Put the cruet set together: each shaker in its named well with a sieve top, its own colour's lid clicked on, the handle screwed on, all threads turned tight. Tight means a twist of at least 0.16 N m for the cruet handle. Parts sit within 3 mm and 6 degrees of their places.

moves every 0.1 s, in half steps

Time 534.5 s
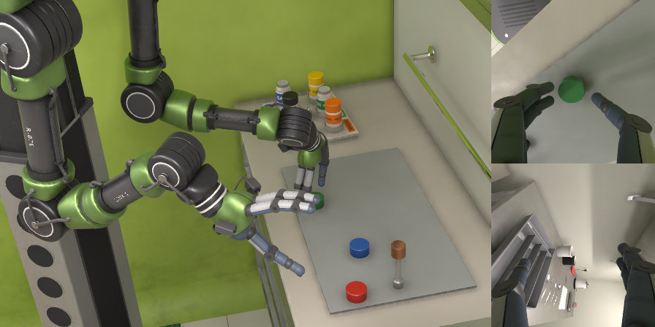C535 R502710500591520464519402492126t500425646i512574647m488574647e384726550 L512800648500600500552500586054t500536646i512464647m488465646e418726652

L497536498t500495500i500505500
Lt500495500i500505500m500505500
L497510498t500495500i500505500m500506500
Lt500495500i500505500m500506500
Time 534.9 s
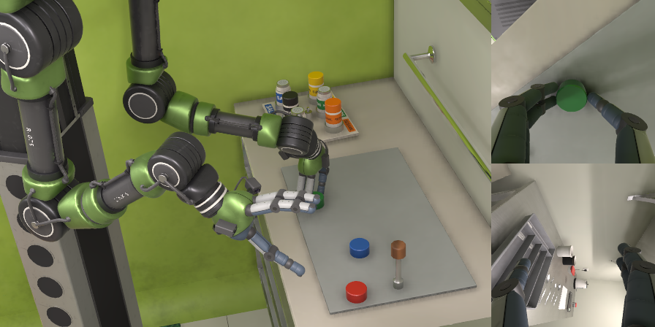C535 R502710500591520464519402492126t500425646i512574647m488574647e384726550 L512804648500600500552500586042t500530646i512470647m488471647e419726651

Lt500495500i500506500m500506500
Lt500499500i500506500m500501500
Lt500490497i500507498m500508498
Lt500471488i500521493m500523492
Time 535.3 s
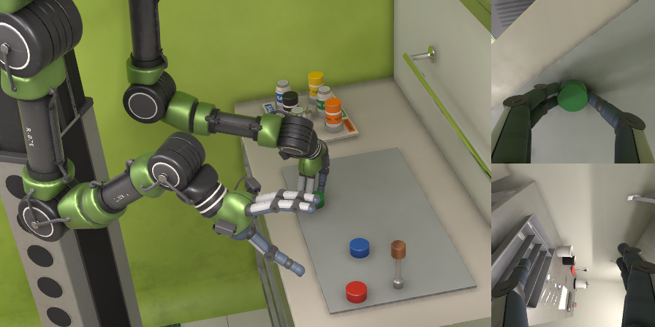C535 R502711500591520464519402492126t500425646i512574647m488574647e384726550 L512804648500600500552500586037t500528646i512473647m488473647e419726651

L497498500t500456475i500533485m500535484
L499480509500498500500t500455472i500537483m500538482
L502458526500494500500i500538482m500539481
L509446560500486500500t500457474m500540481
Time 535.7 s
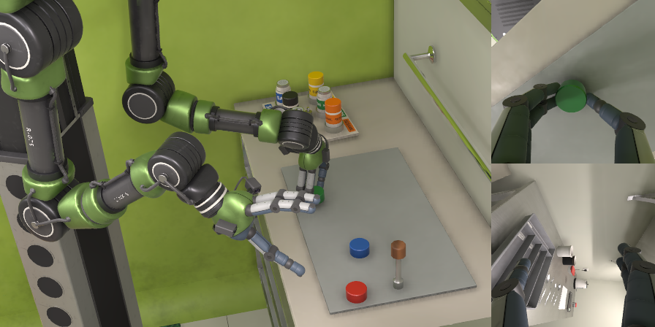C535 R502710500591520464519402492126t500425646i512574647m488574647e384726550 L513800651500600500550500587034t500525644i512473647m488473647e418726651

L514446595499480502500t500458475
L518452620499474502500
L520458631500472500500
L522460635500470500500
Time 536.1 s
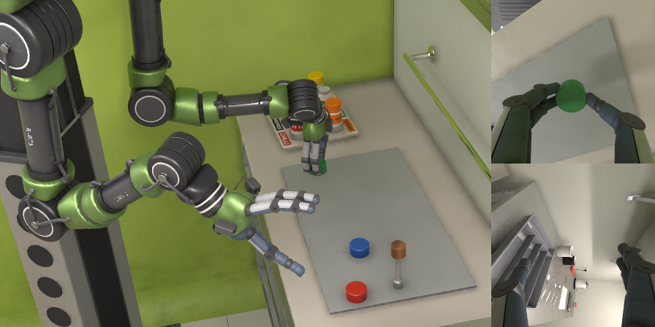C535 R502710500591520464519402492126t500425646i512574647m488574647e384726550 L517792670499600499537502593034t500525644i512473647m488473647e420726648

L522462635500470500500
L522460635500470500500
L522462635500472500500
L521462637500472500500
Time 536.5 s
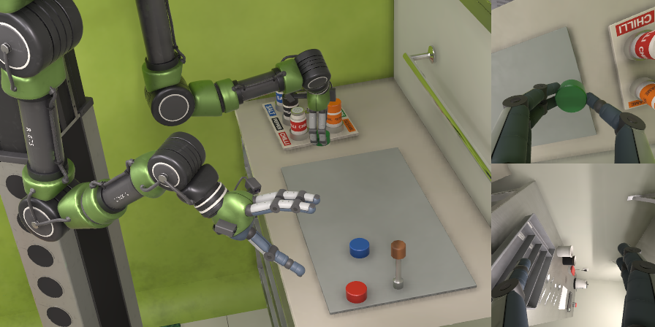C535 R502710500591520464519402492126t500425646i512574647m488574647e384726550 L521786693500600497521503598034t500525644i512473647m488473647e430727648

L521462637500472500500
L521462637500470500500
L522460635502470501500
L521460634502470501500
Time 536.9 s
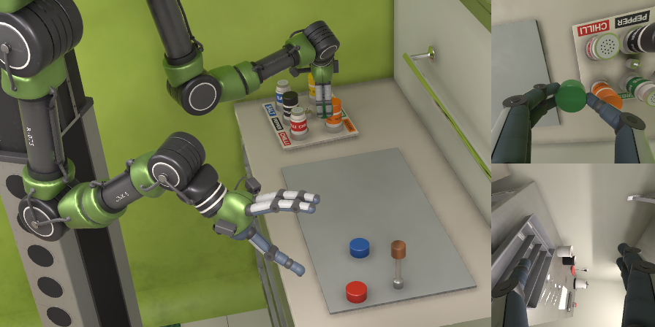C535 R502710500591520464519402492126t500425646i512574647m488574647e384726550 L525779716500600496504504600034t500525644i512473647m488473647e444726655

L522460633500470500500i500539481
L521460634500470500500
L520462631500472500500
L518470620500474500500
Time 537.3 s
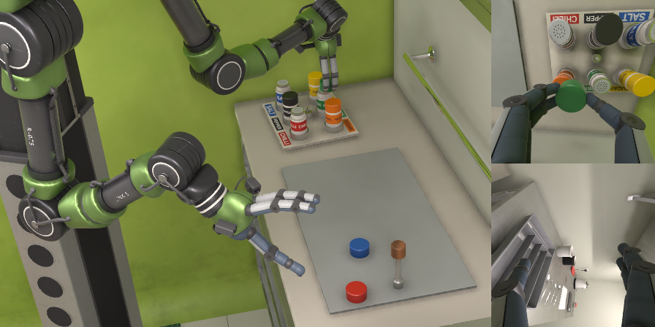C535 R502710500591520464519402492126t500425646i512574647m488574647e384726550 L529773739500600496487504599034t500525644i512473647m488473647e458721668

L515484604501478498500
L510502573501484498500
L503516544503490500500
L500518517
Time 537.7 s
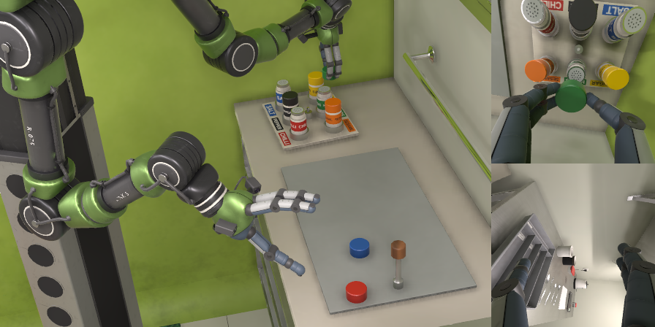C535 R502710500591520464519402492126t500425646i512574647m488574647e384726550 L532774751501600496478504597034t500525644i512473647m488473647e465716678

hold
hold
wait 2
L496500499
hold
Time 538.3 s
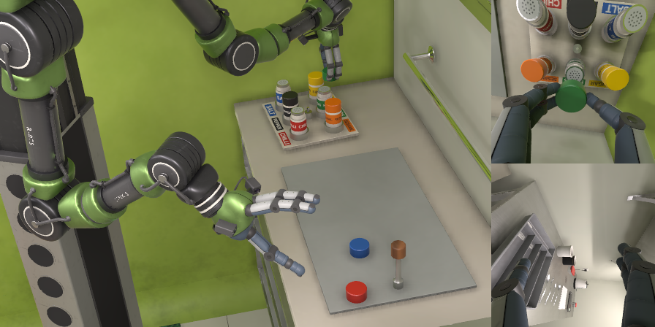C535 R502710500591520464519402492126t500425646i512574647m488574647e384726550 L532775752501600497478503597034t500525644i512473647m488473647e466715678

Lt500458476
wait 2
L481510496
L469522495
L465532495
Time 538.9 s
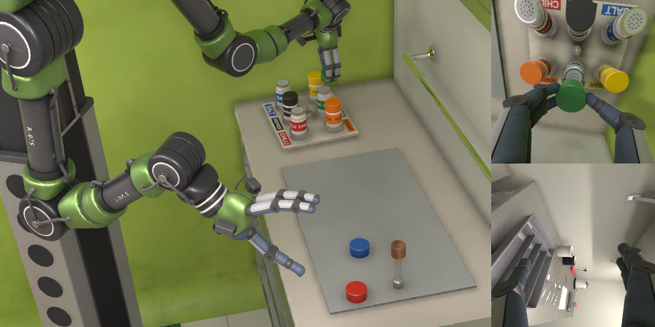C535 R502710500591520464519402492126t500425646i512574647m488574647e384726550 L531775752501600497478503597034t500525644i512473647m488473647e465716677

L473534496
L483532496
L491528496
L494522498
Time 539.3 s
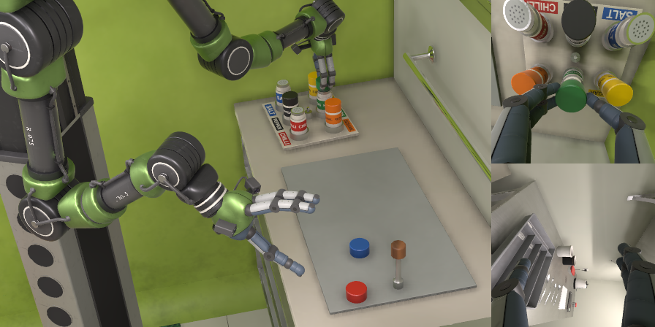C535 R502710500591520464519402492126t500425646i512574647m488574647e384726550 L527781751501600497478504597034t500525644i512473647m488473647e463717676

L497522498
L497518498
L497518498
hold
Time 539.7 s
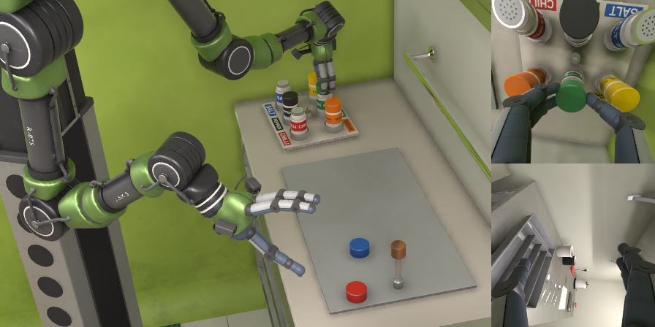C535 R502710500591520464519402492126t500425646i512574647m488574647e384726550 L527785751501600497478504597034t500525644i512473647m488473647e463717677

hold
hold
Lt500459477i500540480m500540480
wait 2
L496506499
L496514499
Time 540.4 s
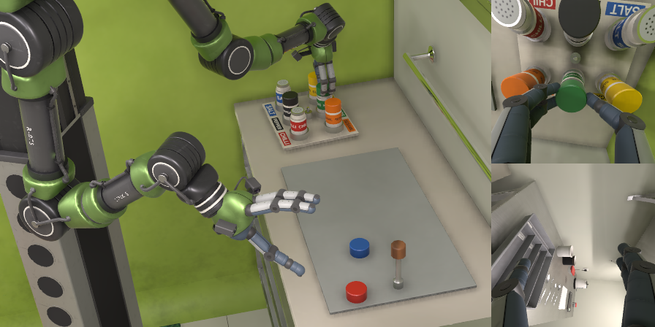C535 R502710500591520464519402492126t500425646i512574647m488574647e384726550 L527786751501600497478503597034t500525644i512473647m488473647e463717677

L496522499
L497526498
L495526497
L495532497
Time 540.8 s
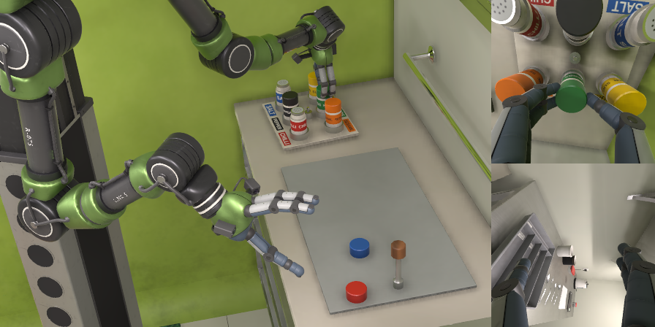C535 R501710499591520464519402492126t500425646i512574647m488574647e384726550 L527788751501600497478503597034t500525644i512474646m488474646e464716677

L495532497
Lt500457474i500537483m500538483
hold
hold
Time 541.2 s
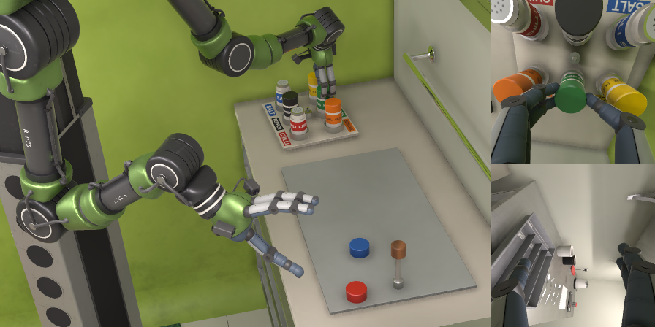C535 R501711499591520464519402492126t500425646i512574647m488574647e384726550 L527789751501600497478503597034t500524643i512472646m488473646e464716678

hold
hold
L496512495t500477491i500521494m500522494
L496500495499502502500t500501500i500501500m500501500
L495498497t500501500i500499500m500499500
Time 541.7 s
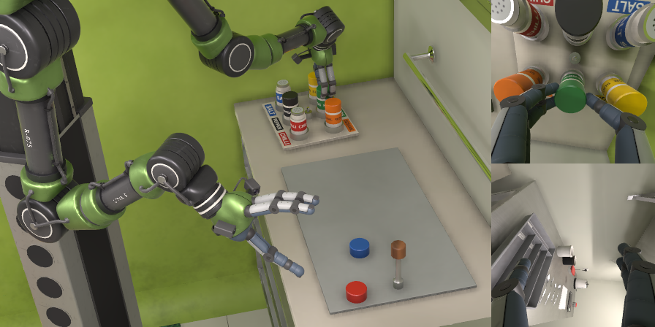C535 R502711499591520464519402492126t500425646i512574647m488574647e384726550 L527788751501600496478504597036t500525643i512472646m488472646e464716678

L495498497500502500500t500502500i500498500m500498500
Lt500502500i500497500m500497500
Lt500507501i500495500m500494500
Lt500510502i500494500m500494500
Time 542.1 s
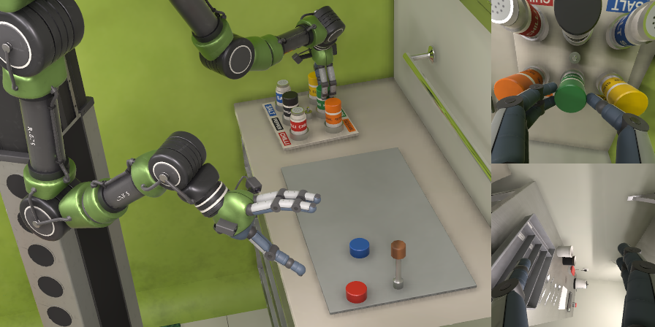C535 R502710500591520464519402492126t500425646i512574647m488574647e384726550 L527788751501600496479504598043t500528643i512468646m488468646e463717677

Li500496500m500496500
L497498498504500501500
L497496498509500501500
L496474495
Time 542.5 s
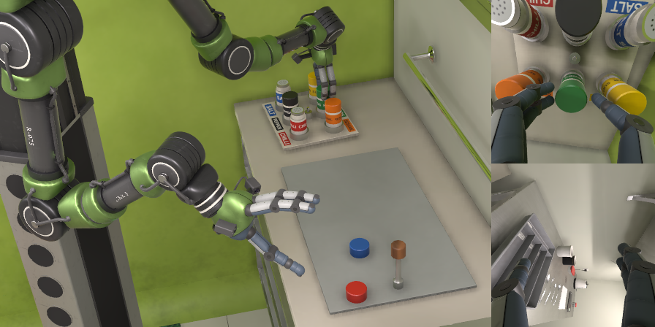C535 R502710500591520464519402492126t500425646i512574647m488574647e384726550 L527788751501600498479502598055t500537645i512464646m488464646e463717676

L496448488
L499430460502506501500
L501430422500512500500
L502452389500520500500
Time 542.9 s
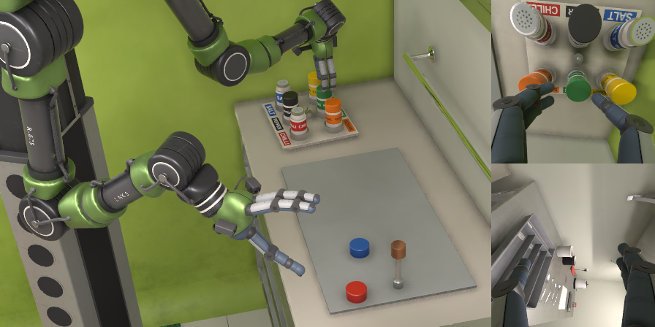C535 R502710500591520464519402492126t500425646i512574647m488574647e384726550 L527778746500600500481500598055t500537645i512464646m488464646e460720672

L503478367500526500500
L502500357499528502500
L503510356499528502500
L502514357498528499500
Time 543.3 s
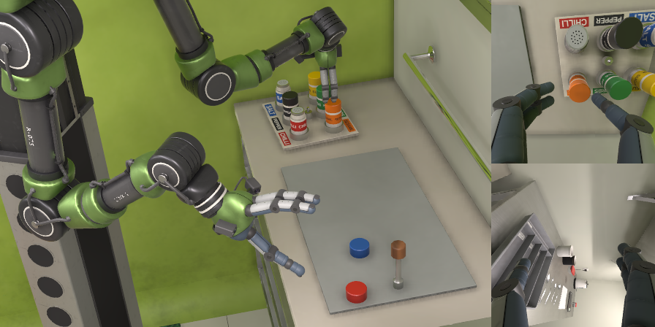C535 R502711500591520464519402492126t500425646i512574647m488574647e384726550 L528776724500600501496499600055t500537645i512464646m488464646e451724660

L504518359498528499500
L504518359498528499500
L505516357500528500500
L505516357500528500500
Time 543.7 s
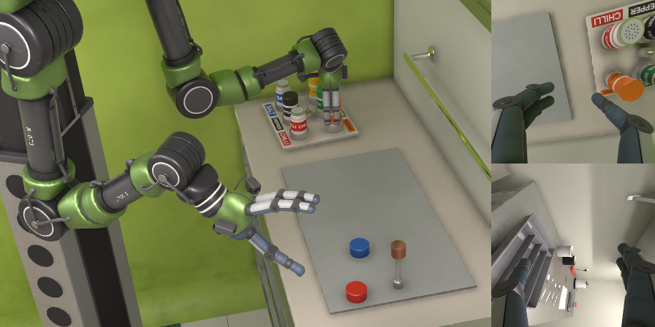C535 R502710500591520464519402492126t500425646i512574647m488574647e384726550 L529779700500600501513499599055t500537645i512464646m488464646e442726652

L503516356498528499500
L502518357497528500500
L502516357497528500500
L504516359497528500500
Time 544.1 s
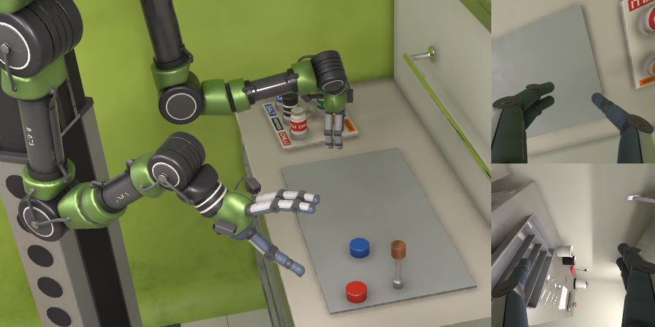C535 R502710500591520464519402492126t500425646i512574647m488574647e384726550 L530781676500600501529499596055t500537645i512464646m488464646e436727649

L505516357498528499500
L505518357498528499500
L505516357500528500500
L505516357497528500500
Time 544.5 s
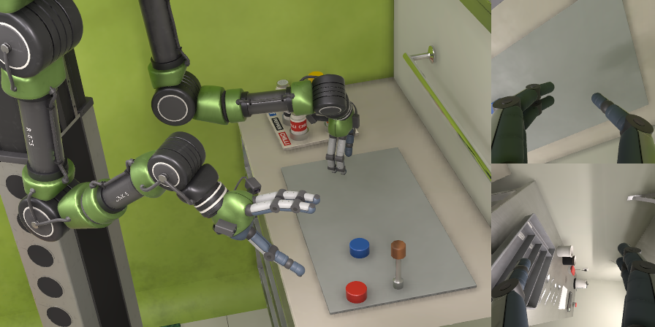C535 R502710500591520464519402492126t500425646i512574647m488574647e384726550 L531784653500600501544499590055t500537645i512464646m488464646e435727648

L505516357497528500500
L503516356497528500500
L503516356498528499500
L505516357500528500500
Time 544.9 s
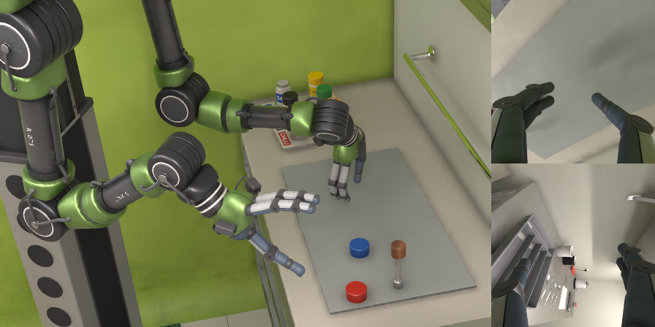C535 R502710500591520464519402492126t500425646i512574647m488574647e384726550 L533786629500600501558499581055t500537645i512464646m488464646e439727645

L506516360500526500500
L505516371499524502500
L502518389497522500500
L501522422497516500500
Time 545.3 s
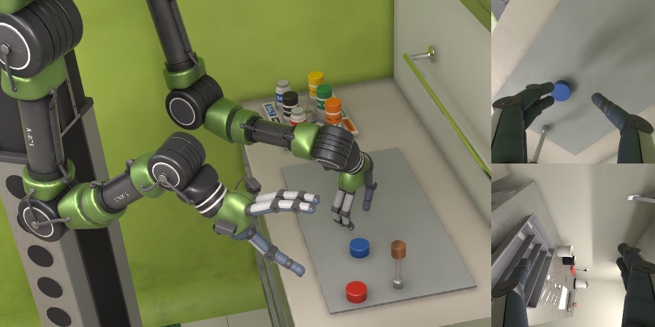C535 R502711500591520464519402492126t500425646i512574647m488574647e384726550 L534789607500600501569499572055t500537645i512464646m488464646e446725639

L500526451
L497520476498504499500
L497512490
hold
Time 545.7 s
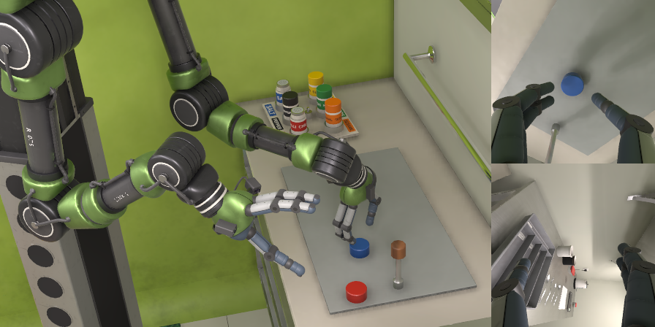C535 R502710500591520464519402492126t500425646i512574647m488574647e384726550 L534793601500600500572500569055t500537645i512464646m488464646e448725636

L496502499500500500500
hold
hold
hold
L498518499
